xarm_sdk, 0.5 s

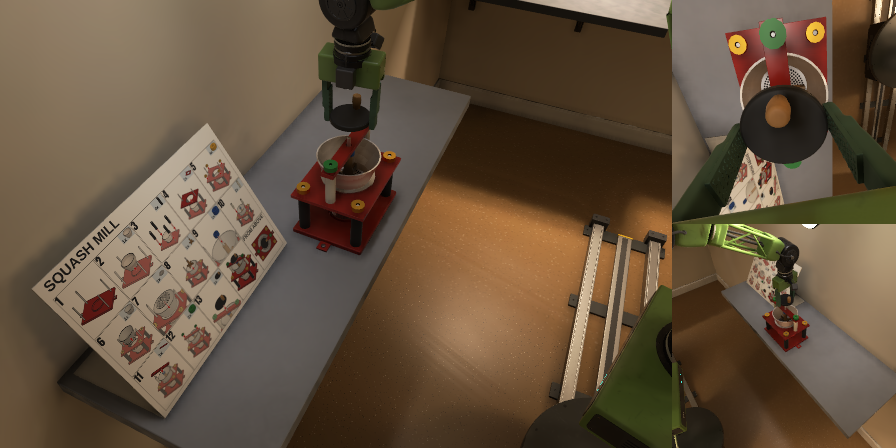R 788 163 249, 0 -1 -100, -93 -38 1, 78. Base. Camera 247 839 855, 45 -53 -72, -75 -66 1
arm.set_servo_cartesian([788.3, 163.1, 249.3, 179.6, -0.4, -67.7])
arm.set_gripper_position(637)
base.move(0.0, 0.0, 0.0)

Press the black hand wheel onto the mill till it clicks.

arm.set_servo_cartesian([788.1, 166.3, 242.2, 179.7, -0.3, -67.7])
arm.set_gripper_position(557)
